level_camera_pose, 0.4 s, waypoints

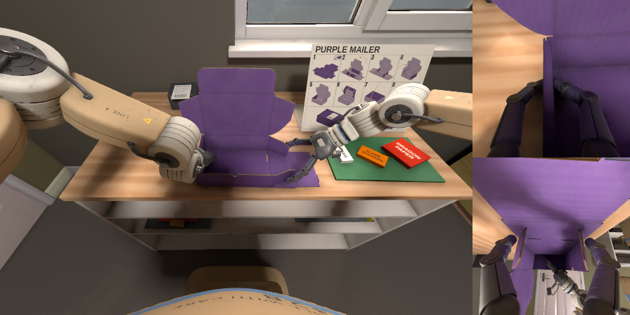R 166 442 348, -67 75 2, -3 0 -100, 116, tips 0 -67 146, 0 66 147. L -112 454 392, 2 69 72, 100 1 -4, 8, tips 0 11 146, 0 -13 148. Base. Head 0 50. Camera 472, 0 77 64, 100 0 0
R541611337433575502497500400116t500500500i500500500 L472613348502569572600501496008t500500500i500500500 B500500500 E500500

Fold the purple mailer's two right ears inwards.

R541611337433574502497500400104t500505500i500492500 L472614348502565576600501497000t500491496i500515494 E499500
